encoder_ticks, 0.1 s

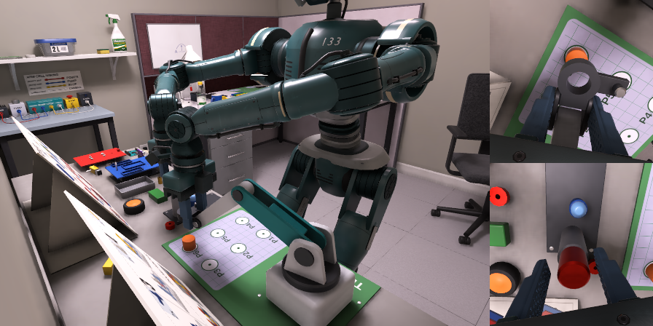R joints 79 37 -91 95 -99 84 -137, 475 -154 96, -1 1 -100, -27 96 1, 48. L joints 89 10 -106 70 -85 75 -14, 522 20 93, 0 0 -100, -96 -28 0, 34. Torso joints 393. Base. Camera 802 520 452, -60 -70 -38, -75 66 -3
2952,2470,1016,3133,927,2998,490,48,3062,2156,846,2844,1077,2898,1890,34,393,0,0,2048

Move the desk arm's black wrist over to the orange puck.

2952,2471,1016,3134,927,2998,490,16,3064,2151,844,2843,1075,2900,1888,56,393,0,0,2048
